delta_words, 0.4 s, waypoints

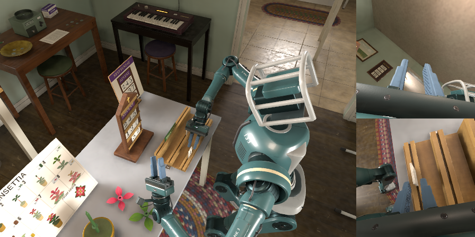R 70 1073 815, -25 82 -52, -90 0 44, 20. L -79 807 547, -8 -78 62, 72 -48 -51, 30. Base. Camera 1893, 0 73 68, 100 0 0

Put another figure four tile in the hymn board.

R right 0 tipaway 1 close 20
